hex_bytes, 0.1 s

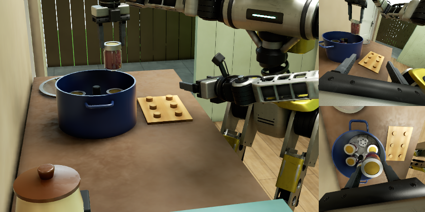R -152 372 1438, 1 100 0, 89 -1 45, 58. L 111 446 1267, -52 18 84, 85 0 53, 88. Base. Camera 637, 0 38 92, 100 0 0

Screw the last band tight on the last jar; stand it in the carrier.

8C575C83180B80B8EE876800800800800800800335800800800
